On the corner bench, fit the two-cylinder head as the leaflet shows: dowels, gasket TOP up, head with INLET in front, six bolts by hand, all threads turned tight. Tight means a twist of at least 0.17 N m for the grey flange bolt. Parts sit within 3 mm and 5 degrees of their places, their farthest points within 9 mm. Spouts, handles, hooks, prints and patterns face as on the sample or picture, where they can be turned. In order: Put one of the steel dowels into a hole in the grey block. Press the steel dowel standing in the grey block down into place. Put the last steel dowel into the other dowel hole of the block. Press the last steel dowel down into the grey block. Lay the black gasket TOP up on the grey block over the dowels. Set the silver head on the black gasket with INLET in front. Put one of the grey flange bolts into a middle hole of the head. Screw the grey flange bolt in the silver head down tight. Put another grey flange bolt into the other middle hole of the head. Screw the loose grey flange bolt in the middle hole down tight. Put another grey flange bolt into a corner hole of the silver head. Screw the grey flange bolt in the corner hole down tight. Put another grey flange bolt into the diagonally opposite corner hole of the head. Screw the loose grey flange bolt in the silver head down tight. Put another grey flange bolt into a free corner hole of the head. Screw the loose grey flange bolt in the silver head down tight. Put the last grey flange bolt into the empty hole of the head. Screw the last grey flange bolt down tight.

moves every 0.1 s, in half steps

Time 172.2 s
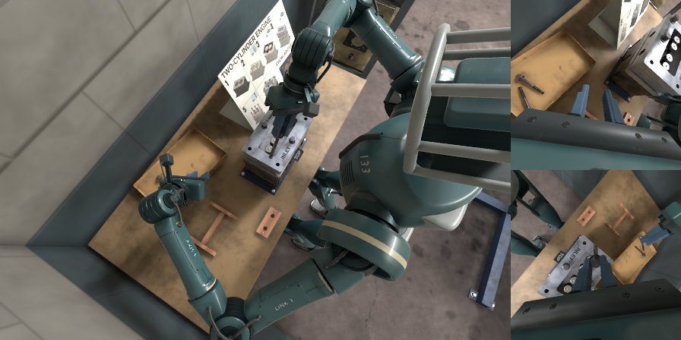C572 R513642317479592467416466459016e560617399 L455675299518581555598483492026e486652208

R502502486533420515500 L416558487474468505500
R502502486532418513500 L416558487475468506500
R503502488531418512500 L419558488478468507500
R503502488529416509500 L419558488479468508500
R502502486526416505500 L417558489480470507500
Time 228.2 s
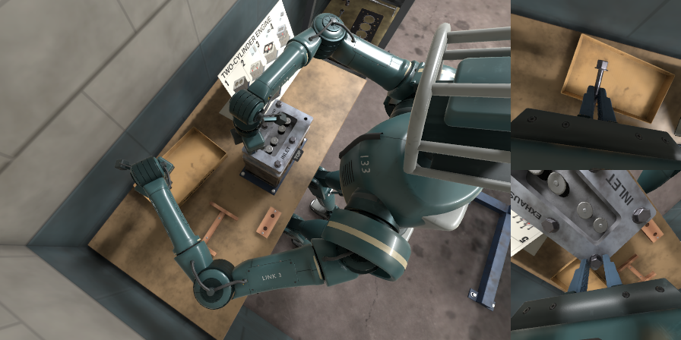C572 R494671322500600500540500408026e543622378 L420690298475596515550500586008e477648229

R500500500500516500500
R500500500500536500500
R500500500500568500500e503488500
R500500500500596500500
R500500500500610500500
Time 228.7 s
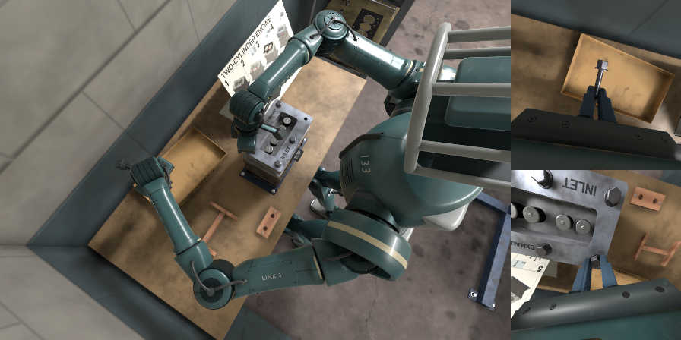C572 R494671322500600500482500402017e543620378 L420690298475596515550500586008e477648229

R500500500500612500500
R500500500500612500500
R502500499500612500500e505480496
R502500499500612500500
R502500499500612500500
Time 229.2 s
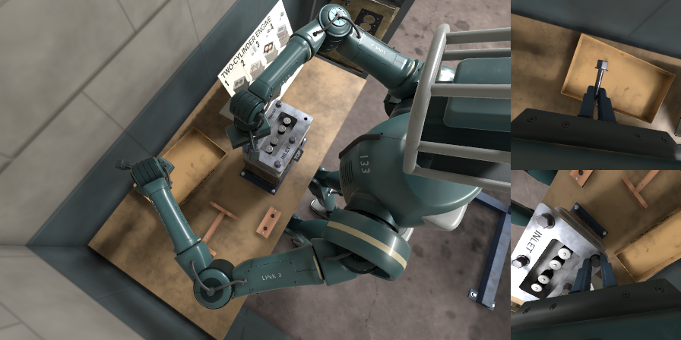C572 R494672322500600500405500469017e544616377 L420690298475596515550500586008e477648229

R500500500499614498500
R500500500499614498500
R500500500500612500500
R500500500502612499500
R500500500500612497500e504474489
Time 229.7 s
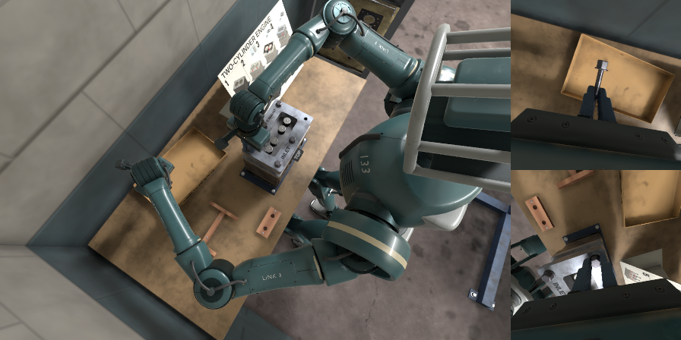C572 R494672322500600500428500569017e545612376 L420690298475596515550500586008e477648229

R500500500499612498500
R500500500500614500500
R500502500500612500500
R500502500499612498500
R500502500499612498500
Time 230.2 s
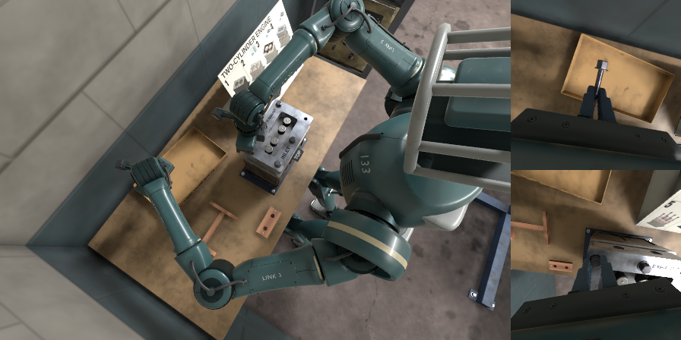C572 R494672322500600500527500596017e547605374 L420690298475596515550500586008e477648229

R500502500499612498500
R500502500500612500500
R500502500500612500500
R500502500500608500500
R500502500500582500500
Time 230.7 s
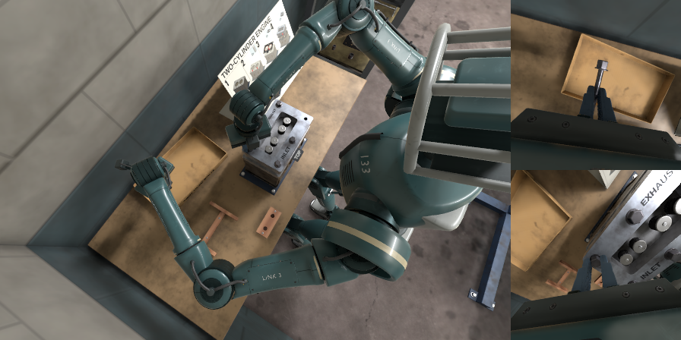C572 R494672322500600500596500527017e549599370 L420690298475596515550500586008e477648229

R500502500500554500500
R500502500500542500500
R500502500500538500500
R500502500500528500500
R500502500500520500500
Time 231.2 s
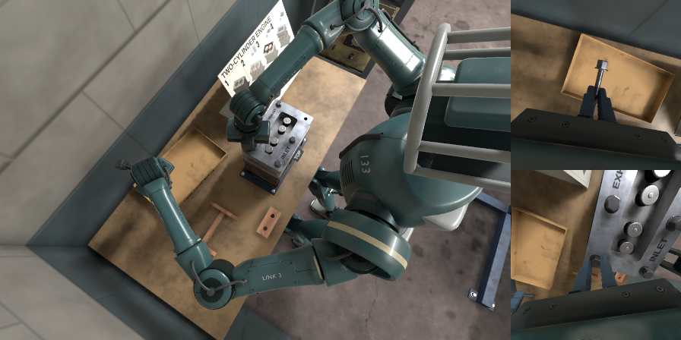C572 R494672322500600500600500493016e549596368 L420690298475596515550500586008e477648229

R500502500500516500500
R500502500500512500500
R500502500500512500500
R500502500500516500500
R500502500500526500500
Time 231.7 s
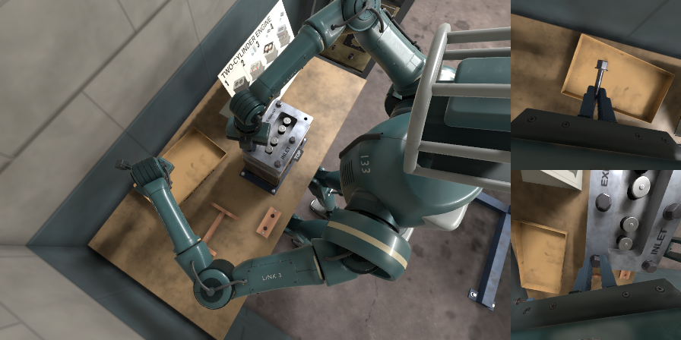C572 R494672322500600500598500478016e550595367 L420690298475596515550500586008e477648229

R500500500500498500500
hold
hold
hold
hold
R500500500500506500500
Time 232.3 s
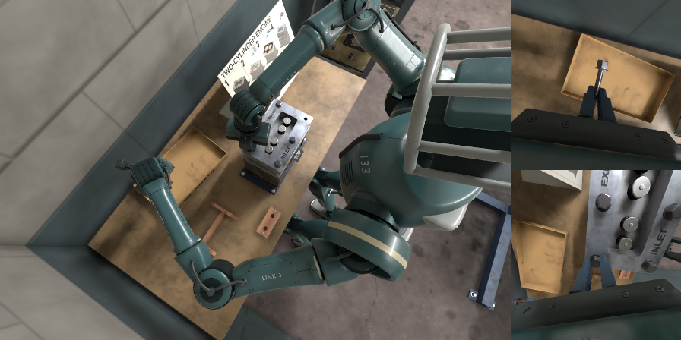C572 R494672322500600500598500481015e550595367 L420690298475596515550500586008e477648229

R500500500500512500500
R500500500500512500500
hold
hold
R500500500500502500514 L514484502502506499500
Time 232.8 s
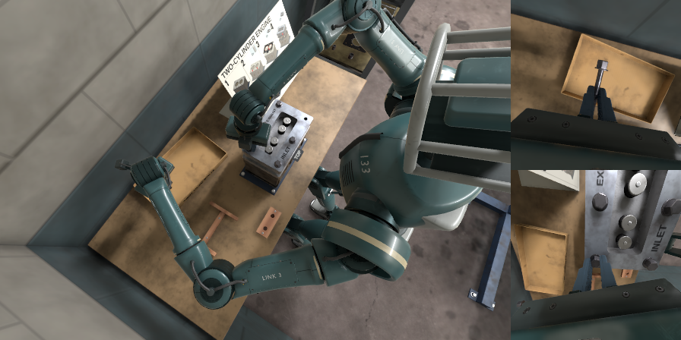C572 R494672322500600500597500476016e550595367 L421690298475596515551500586008e477648229

R500496500 L531468505503514498500
R503472500498494501500 L550460508506522495500
R504446502495478504500 L566460511508530491500
R511442504490450510500 L575460514511538492500
R519452509486424515500 L580462513514542492500
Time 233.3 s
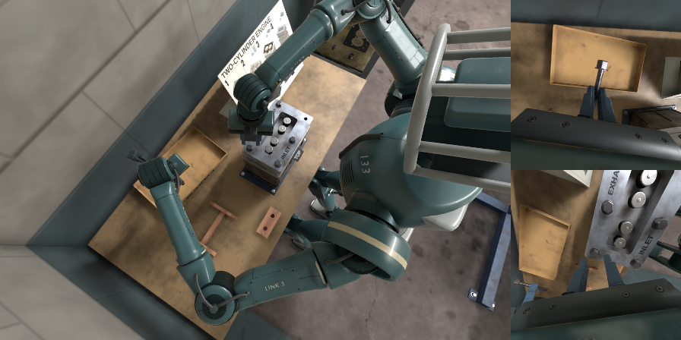C572 R495661322495600494600505503029e554593371 L437679301486595528572490569008e479646223

R520460510487414520500 L581464515518546491500
R519466509488412521500 L581464515522550493500
R518470507491412524500 L582464514525550497500
R519472509491412529500 L583466515526550498500
R519472509494414532500 L583466518529550499500
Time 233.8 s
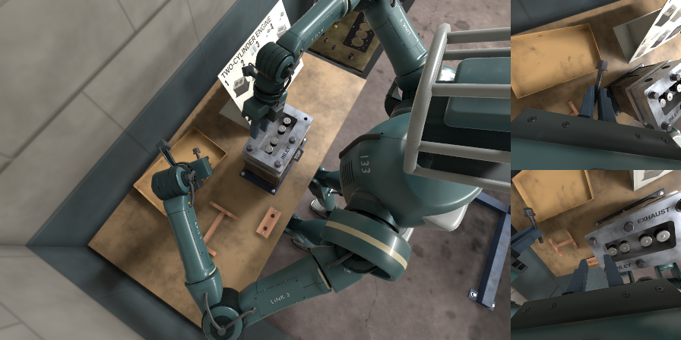C572 R501652325484596476561529574029e562598390 L460669306508586550594477525008e482647214

R518474507496416535500 L583466518530550500500
R519474506499416538500 L583466515534548502500
R520474507501418542500e532532546 L583464515535546504500
R522474509502420543500e534532542 L582466514536542505500
R522472509503422548500e533536541 L582468517535538507500
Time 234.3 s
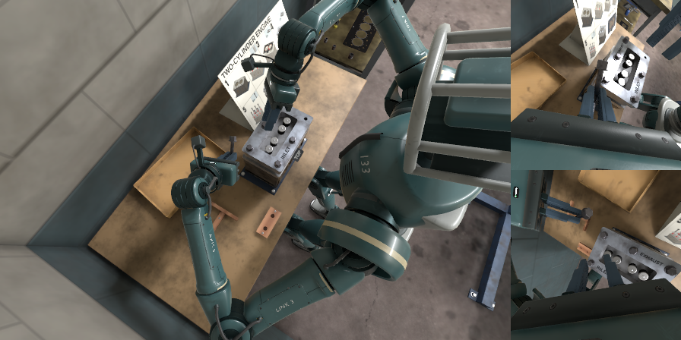C572 R506645327474587459478536591029e570607403 L483660311530568567595482475008e486650208

R522472509505424551500e531542539 L582468517534534505500
R523470511506424552500e533540535 L579470516532530506500
R528470511509428553500 L572476517528522507500
R529472509508438551500 L563480515522518503500
R518492497506456538500 L552488516517512503500e499504506
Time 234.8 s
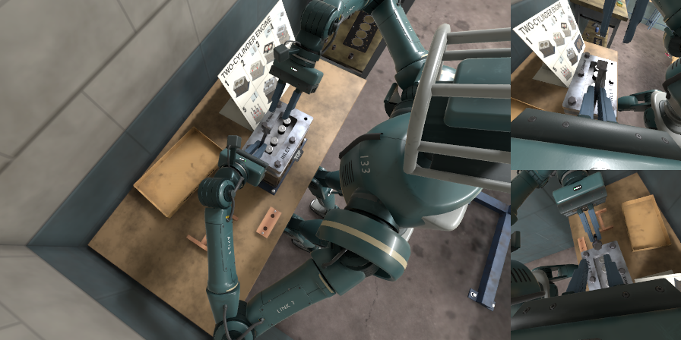C572 R513637330465576444417503556029e580618413 L503653316543552574587497451008e488654207

R504512485505476521500 L536494515511508502500
R498512487502490509500 L516498508506504501500
L504500502
R500500500500500500500
hold
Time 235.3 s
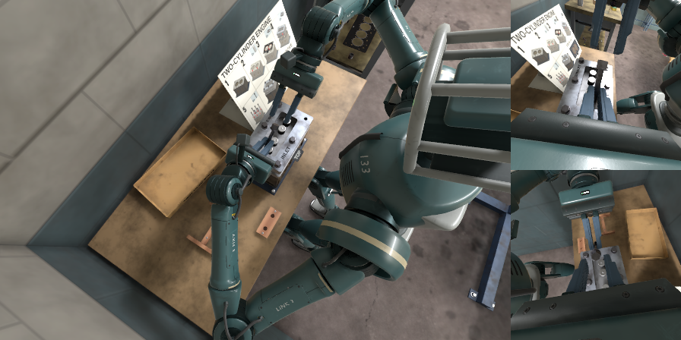C572 R513639327465574443413497549029e579620413 L506653317545550574586500449008e487655208

L500500500
hold
hold
R498504497513474518500
R495510494526448538500
R496512491529440546500
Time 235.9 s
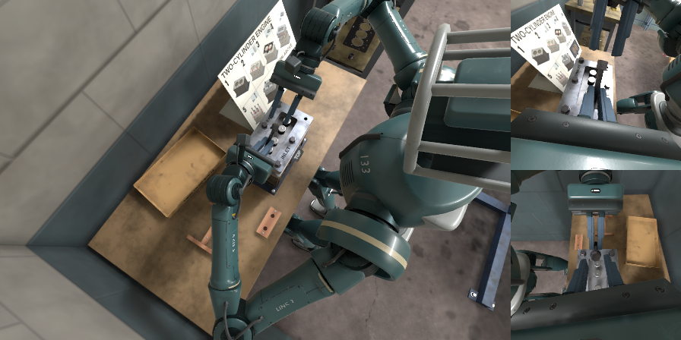C572 R513640327465575443407480531029e578622413 L506653317545550574586500449008e487655208

R494512489526442543500
R493516488519462529500
R492518486510484513500
R496512491
hold
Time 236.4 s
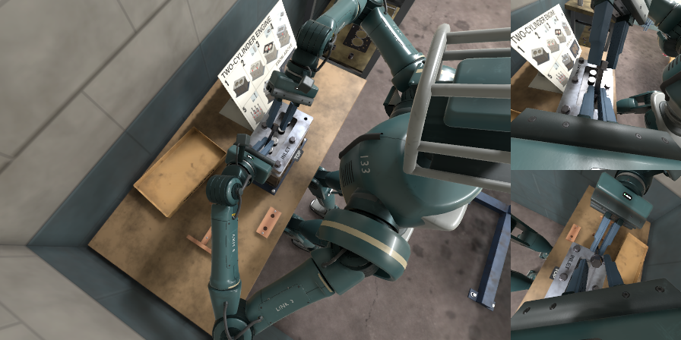C572 R511644324466575444410457498029e573625411 L506653317545550574586500449008e487655208

R500500500500500500500
hold
R499500498500500500470
hold
hold
hold
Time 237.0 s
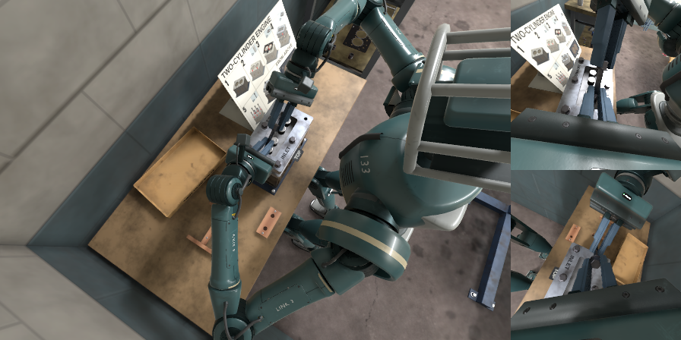C572 R511644323465575444410457498017e573625411 L506653317545550574586500449008e487655208

R501500502
hold
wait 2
L499500498500500500517
hold
hold
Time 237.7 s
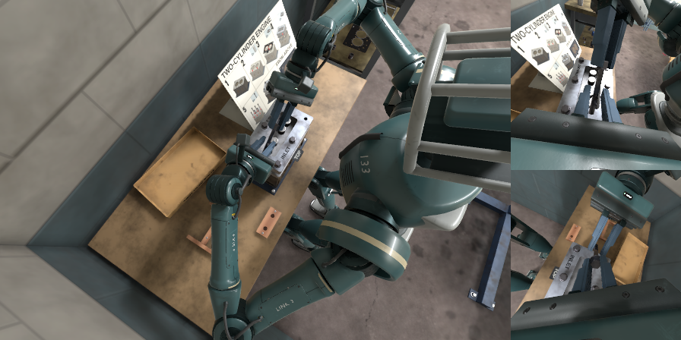C572 R511644324466576444409457498016e573626411 L506653317545550574586500449024e487655208

hold
hold
hold
L495496494
L489486481
L479478465
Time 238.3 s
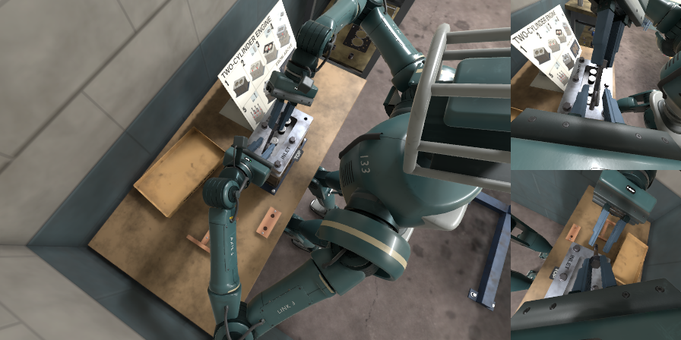C572 R511644324466575444410457498016e573625411 L504651314545550574586500449025e488654206

L472472456497496500500
R508494507508490504500 L464476455484488499500
R518484521521474512500 L459488458468474497500
R529482533533458518500e511476502 L457500465458464496500
R539488536543442521500 L457504469458458496500
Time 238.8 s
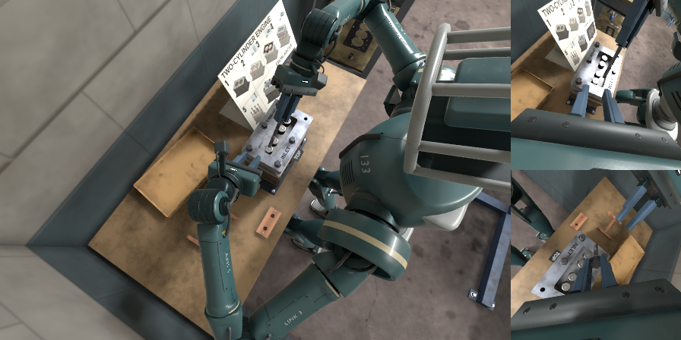C572 R516641329470582451418452468016e575623411 L494647303530567568595487471025e490646200

R542492536547432520500 L460506473460456497500
R538496534547428517500 L461510474462454499500
R537500533545424514500 L461510477464452502500
R538502531543422511500 L461510477465450503500
R538502531540420507500e494484492 L461512474468448504500
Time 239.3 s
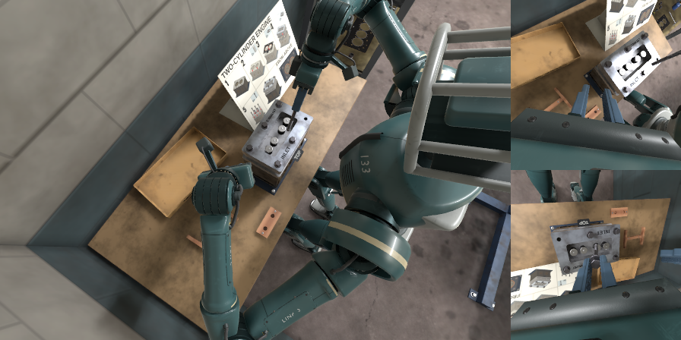C572 R527640338485595474472471409016e573619410 L483649295503587549597485521025e487640204

R538502531537420503500e494486492 L461514474472448506500
R538506531533422498500e506474495 L462516476477452509500
R539510533531422495500e519462499 L463520477482456509500
R537516530525432494500e516476501 L471522481486464508500
R529524523518448494500e504502502 L482526489492476506500
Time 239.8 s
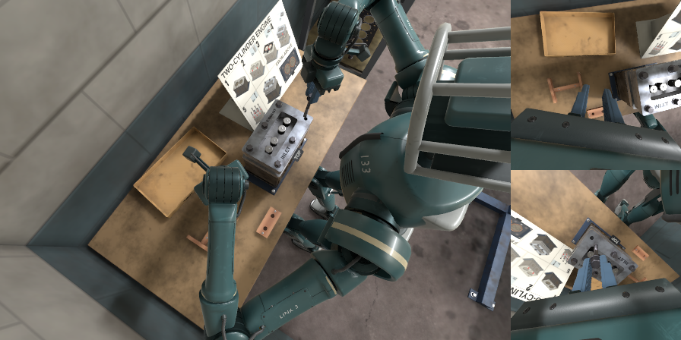C572 R537643347498600497539498408016e576612409 L474654289480594529580499560025e485637207

R516522515511466494500e500510503 L491524494495486504500
R506510505
hold
R502500499500500500500
R500500500
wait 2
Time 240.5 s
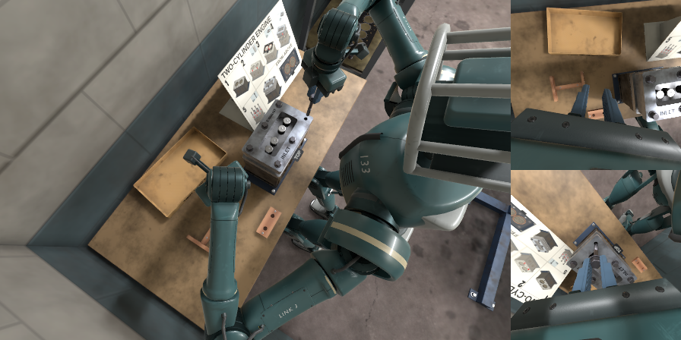C572 R538646348501600500548500412016e576614409 L473657289478594527578500563025e485638207

hold
R499508498
R499518498
R499522498
R499520498
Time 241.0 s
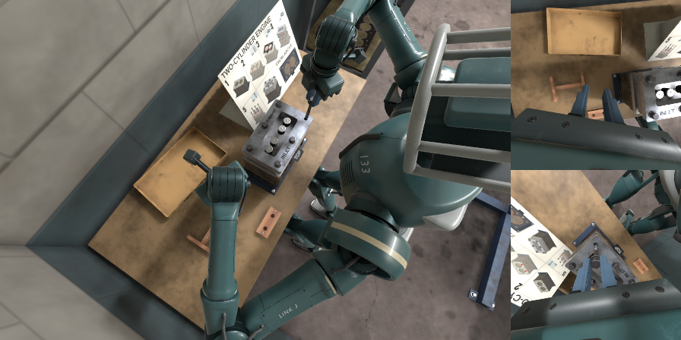C572 R538650348500600500548500412016e575615410 L473657289478594527578500563025e485638207

R500520500
R500522500
R501530502501492502500
R501538502501482502500
R503544500500478500500
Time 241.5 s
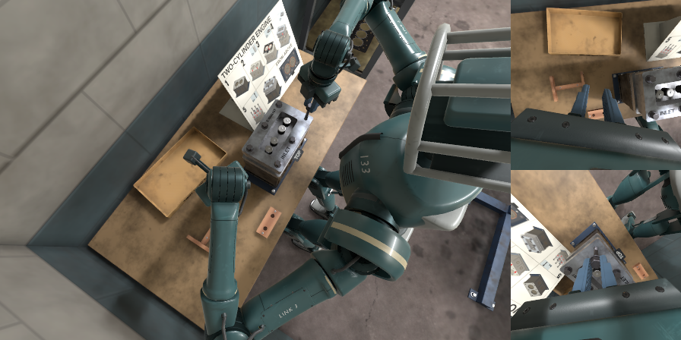C572 R538658348500600500556500417016e575620411 L473657289478594527578500563025e485638207

R501544502500480500500
R501544502500480500500e502524506
R501544502500480500500e504520505
R500538500500486500500
R500528500
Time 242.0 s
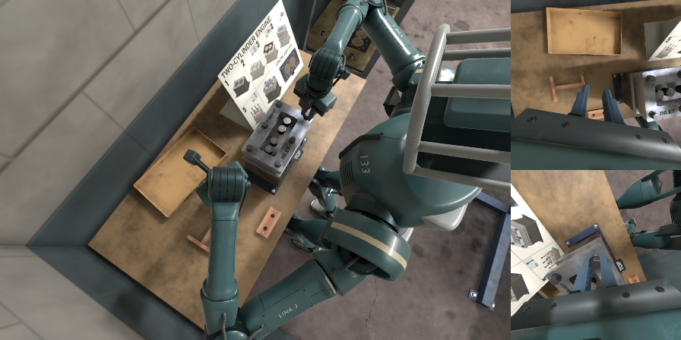C572 R538670348500600500568500427016e575627412 L473657289478594527578500563025e485638207

R500516500
hold
R501500502
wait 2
R501500502500516500500
R501500502502536499500
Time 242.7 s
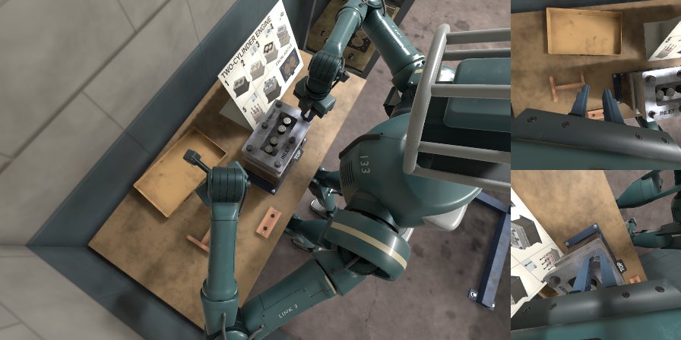C572 R538671348500600500565500424016e575628413 L473657289478594527578500563025e485638207

R500498500502570499500
R500498500500602500500
R500498500500616500500e504480499
R500498500502616499500
R501498502500618500500e509474498
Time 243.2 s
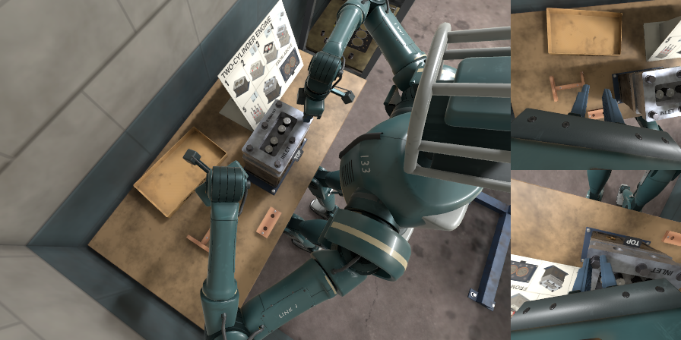C572 R539671348500600500480500402016e576625412 L473656289478594527578500563025e485638207

R501498502500618500500 L500502500
R501498502500616497500
R501498502499616498500
R501498502502618499500e506476498
R501498502502618499500
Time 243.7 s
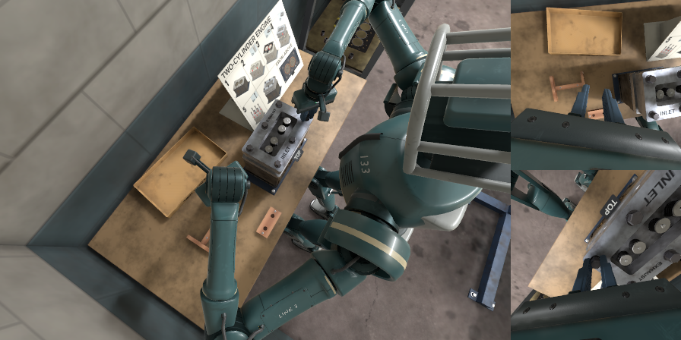C572 R538671348500600500403500476016e578619412 L473657289478594527578500563025e485638207

R501498502502618499500
R501498502500616497500e506474495
R501498502499616498500
R501498502502618499500
R501498502502618499500
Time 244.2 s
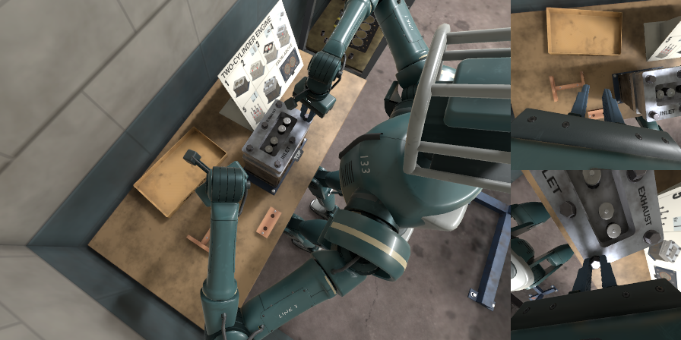C572 R538671348500600500436500577016e579613411 L473657289478594527578500563025e485638207

R503498500500618500500e508474494
R503498500500616500500
R503498500500616497500
R503498500500618497500e507472490
R503498500500616500500
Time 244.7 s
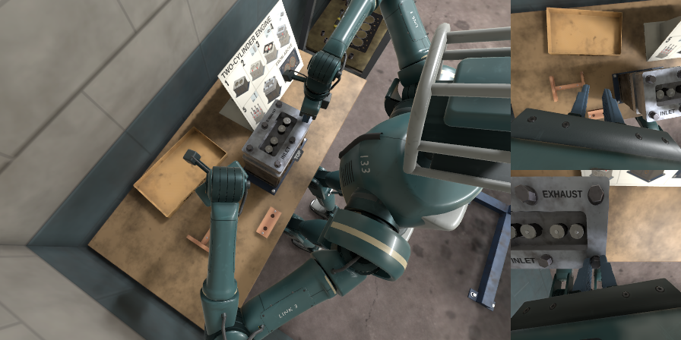C572 R538671348500600500531500595016e581606409 L473657289478594527578500563025e485638207

R503498500502616499500
R503498500500618497500
R502498499500618500500e507468485
R502498499502608499500
R502498499500566497500
